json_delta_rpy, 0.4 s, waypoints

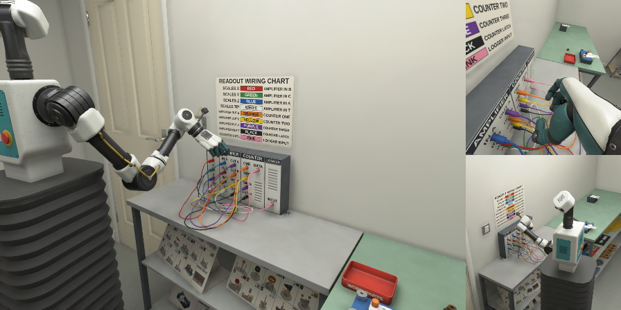R 505 -417 258, 47 -14 -87, -28 -96 0, 25, tips 16 19 107, 16 75 107, 6 43 74, -10 41 64, -21 39 57. Base. Camera -533 -979 595, 86 42 -28, 43 -90 -2

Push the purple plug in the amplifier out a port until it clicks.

{"arm": {"position": {"x": -50.4, "y": 10.3, "z": 32.9}, "rotation": {"roll": 0.0, "pitch": 0.2, "yaw": -0.1}, "thumb": {"thumb_x": 0.3, "thumb_y": 0.2, "thumb_z": 0.5}, "index": {"index_x": -0.1, "index_y": -0.2, "index_z": -0.1}, "middle": {"middle_x": 0.0, "middle_y": 0.0, "middle_z": 1.0}, "ring": {"ring_x": 0.0, "ring_y": -0.9, "ring_z": 2.0}, "little": {"little_x": -0.1, "little_y": 0.0, "little_z": 1.6}}, "base": {"forward": 0.1, "left": -0.1, "turn_left": 0.0}}
